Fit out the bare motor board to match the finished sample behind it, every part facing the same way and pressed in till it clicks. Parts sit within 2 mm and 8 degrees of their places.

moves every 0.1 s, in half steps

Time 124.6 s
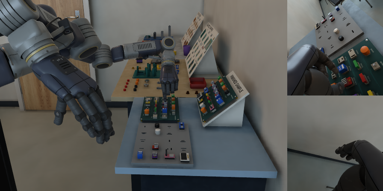C522 R470563373500600500590500456096t515488623i521606624m504606625r487607622l472604602e455537451 L520619540499600493504507600009t515470624i516435625m506457572r490460563l478460557e451577562

Lm500500502r500500502l500500502
L498498499r500500502
Lr500500502
hold
Lt500505501i499494501
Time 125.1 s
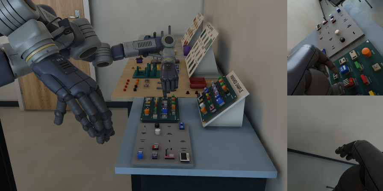C522 R470563373500600500590500456096t515488623i521606624m504606625r487607622l472604602e455537451 L520618540499600492504508600009t515470624i516435626m506457574r490460566l478460559e451576562

L497498497t499517503i498481502
Lt499531502i499470501
Lt500534498i500469497l501501501
Lt501525496i501478496
hold
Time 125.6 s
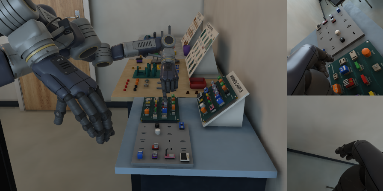C522 R470563373500600500590500456096t515488623i521606624m504606625r487607622l472604602e455537451 L520618540499600493504508600067t515509624i515398625m506457574r490460566l479461560e451576562

hold
hold
L498484475t500492501i500504501
L497472448t500485501i500511502
L496474424500502500500t500485499i500512501
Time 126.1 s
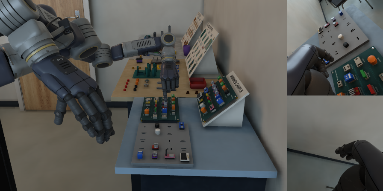C522 R470563373500600500590500456096t515488623i521606624m504606625r487607622l472604602e455537451 L520614533499600493504507600056t515501624i515403626m506457574r490460566l479461560e451577561

L495482407t500489494i500513495e507512488
L497488398t500489487i500511490e512510486
L497492398500502500500t501489485i501513483
L497496398t501489488i501511487
L495498400t501488494i501510493
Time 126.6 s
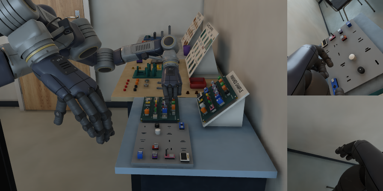C522 R470563373500600500590500456096t515488623i521606624m504606625r487607622l472604602e455537451 L520612505499600493506507600027t517482608i516424608m506457574r490460566l479461560e454581556

L495502400i501509498e523510472
L497504398498502499500t500496499i501505499e527506471
L497506398i501504500e530506465
L495510400t500501500i500502500e531506460
L495514400500502500500t500499500
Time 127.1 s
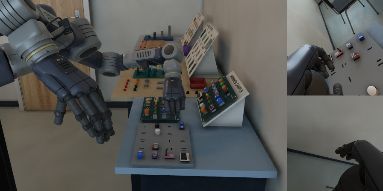C522 R470563373500600500590500456096t515488623i521606624m504606625r487607622l472604602e455537451 L519614477499600493507507600017t517476606i517432608m506457574r490460566l479461560e462583547

L495518400t500501500i500501500
L496522402t500496499i501505499m500500499r500500499l500500498
L495528407t500499500i500501500m500499500r499500500l500500499e527504452
L497536419t501495499i501504499m500500499r500500499l500499499
L497540438501502498500t500499500i499498500m500500501r500500501l500500501
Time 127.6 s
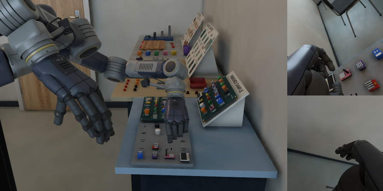C522 R470563372500600500590500456096t515488623i521606624m504606625r487607622l472604602e455537451 L519622454498600493508507599013t517474606i518435607m506456573r490460565l479461559e470585534

L497540461
L497534479498500499500t500501501
L499520492
L498506499
hold
hold
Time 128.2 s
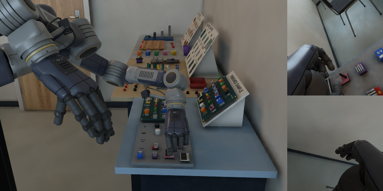C522 R470563373500600500590500456096t515488623i521606624m504606625r487607622l472604602e455537451 L519629448499600493509507599014t517473607i517433607m506457574r490460566l479461560e470588530

L497512500
L499526502
L497524500
L497516500498500499500t500496500i500504501
L498510499t500495500
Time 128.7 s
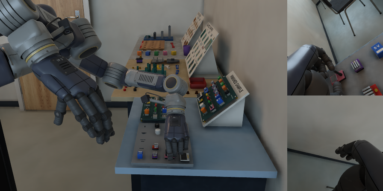C522 R470563372500600500590500456096t515488623i521606624m504606625r487607622l472604602e455537451 L519634448499600493509507599013t517473607i517433608m506457574r490460566l479461560e468590529

L498504499i500505500
Li501506500
L497500500t500503500i501506500
Li501505500
Lt500500499i500501499
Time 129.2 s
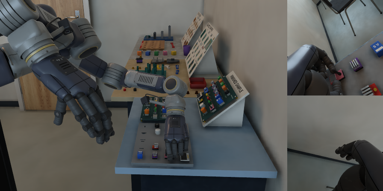C522 R470563372500600500590500456096t515488623i521606624m504606625r487607622l472604602e455537451 L519635448499600493508507599008t517471607i518441609m506457574r490460566l479461560e468590529

Lt501496498i501503497m500500498r500500498l500500499
L499498502m500500497r500500497l501500498
L499494502t500496499i500504498m500500497l501500497
L498486499t500497499i500505498m500500497r500500497
L498476499i501506497m500500497r500500497l500500498
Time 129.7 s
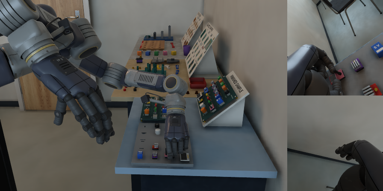C522 R470563373500600500590500456096t515488623i521606624m504606625r487607622l472604602e455537451 L519633448499600493508507599005t518468607i518440608m506457570r490460563l479461557e468590529

L497468503500498500500t500496498i501507497m500500497r500500497l500499498e508484509
L495464522500486500500
L490464546500472500500t500495496i502508496m500500497r500499498l500499498
L486470572499456502500
L485478592499446502500t500493496m500500497r500499497l500499498
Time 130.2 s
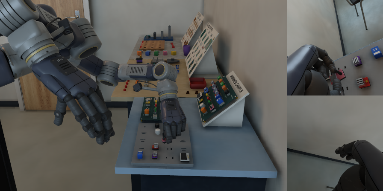C522 R470563372500600500590500456096t515488623i521606624m504606625r487607622l472604602e455537451 L517624461501600492482508598005t518468607i519440608m506456566r490459559l479460554e462591540

L485486599500440503500e419526565
L483490601500438503500t499494496i500509495m500499498l500499498e417522556
L486492601500440503500m500499498r499499498l500499498
L486496601499440504500
L485500599502438504500
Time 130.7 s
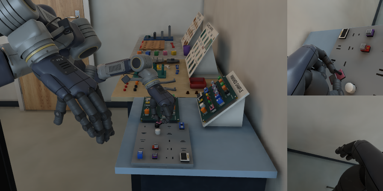C522 R470563373500600500590500456096t515488623i521606624m504606625r487607622l472604602e455537451 L513622489503600492430508571005t518468607i518440608m506455563r490458556l478458551e437599553

L483500601502438504500
L485504602502440504500e430520499
L486508598502442504500e440518494
L488512589502446504500e451518487
L488514576502452504500e462518483
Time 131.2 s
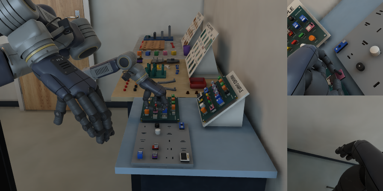C522 R470563373500600500590500456096t515488623i521606624m504606625r487607622l472604602e455537451 L510624516504600494403505522005t518468607i518440608m506455563r490458556l478458551e418606551

L491518558503464503500e473516483
L493520536503478503500e483512486
L496512517502490501500e492506494
hold
L498500499
hold
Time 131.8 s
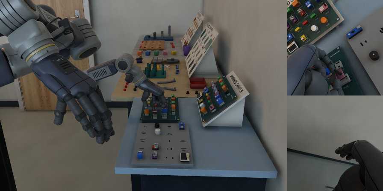C522 R470563373500600500590500456096t515488623i521606624m504606625r487607622l472604602e455537451 L509628524503600496400504508005t518468607i518440608m506455563r490458556l478458551e413609548

L498500499
L498508499499506502500
L500516497496510505500
L500514497
L498510499497502500500
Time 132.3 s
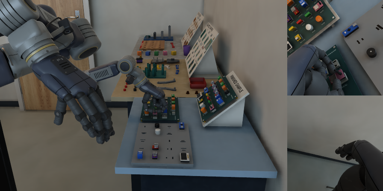C522 R470563373500600500590500456096t515488623i521606624m504606625r487607622l472604602e455537451 L509631523501600494401502512005t518468607i518440608m506455563r490458556l478458551e413608549

L497508500
L497510497
hold
L498506499
L498506499
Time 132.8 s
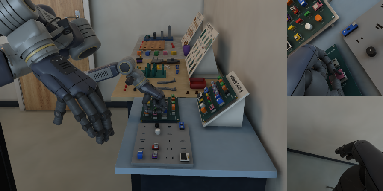C522 R470563373500600500590500456096t515488623i521606624m504606625r487607622l472604602e455537451 L509632523501600493401502513005t518468606i518440608m506455563r490458556l478458551e412609548

hold
hold
L498498499
L498492499
L498492499
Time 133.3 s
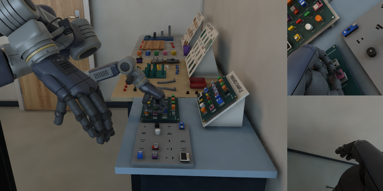C522 R470563373500600500590500456096t515488623i521606624m504606625r487607622l472604602e455537451 L509631523501600493401502513005t518468607i518440608m506455563r490458556l478458551e413609548

hold
hold
hold
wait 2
L498500499
L498502499t498494496i502509496m500499500r500499500
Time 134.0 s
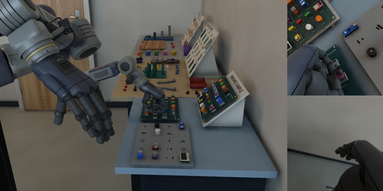C522 R470563373500600500590500456096t515488623i521606624m504606625r487607622l472604602e455537451 L509631523501600493401502513005t518468607i518440608m506455563r490458556l478458551e413609548

L498506499
L498510499
hold
hold
hold
Lt499490494i502514492m500501501
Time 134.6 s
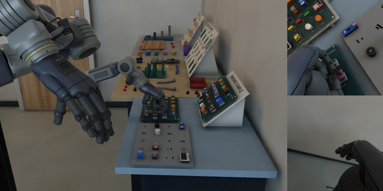C522 R470563373500600500590500456096t515488623i521606624m504606625r487607622l472604602e455537451 L509632523501600493401502513006t517468606i519440608m506455563r490457556l478458551e412609548

L498510499t500484491i503519488
L498520499t501484491
L498530499m500500499
L498532499500502503500t502483491i503518489
Lt502484491i503517491
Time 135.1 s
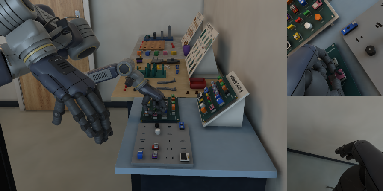C522 R470563372500600500590500456096t515488623i521606624m504606625r487607622l472604602e455537451 L509633524502600493401503512005t518468606i519440607m506455563r490457556l478458551e411610547

Lt501487493i502514493
Lt501490495i502512495m500500501r500500501l501500501
Lt501494497i502508497l500500501
L500510500t500498499i500503499r500501500
L500500500t500501500i499500500m500500499r500500499l500500499
